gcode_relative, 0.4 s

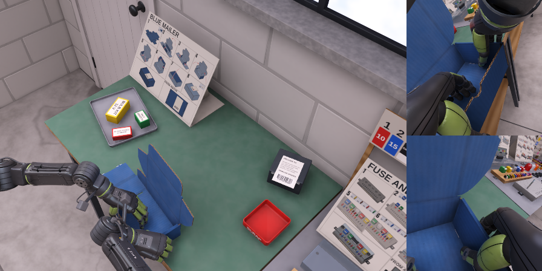R 473 -82 871, 27 9 -96, 56 -82 8, 12, tips 23 35 124, 19 64 125, 4 59 124, -13 56 122, -28 57 109. L 440 45 868, -14 -20 -97, -67 74 -6, 75, tips 15 -2 125, 21 -92 125, 4 -92 125, -12 -92 121, -28 -92 108. Base. Camera 236 -542 2012, 43 47 -77, 74 -67 0

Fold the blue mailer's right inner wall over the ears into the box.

T1 G91 G1 X4.6 Y2.4 Z6.2 A-1.2 B4.4 C0.7 S26.6
T1 M100 (thumb) -6.2 -9.9 0.2
T1 M100 (index) 0.9 7.9 -0.6
T1 M100 (middle) 0.0 8.5 0.5
T1 M100 (ring) 0.0 12.4 0.0
T1 M100 (little) -0.1 12.0 0.0
T2 G91 G1 X0.0 Y0.0 Z0.0 A0.0 B0.0 C0.0 S71.6
T2 M100 (middle) 0.0 -1.0 0.1
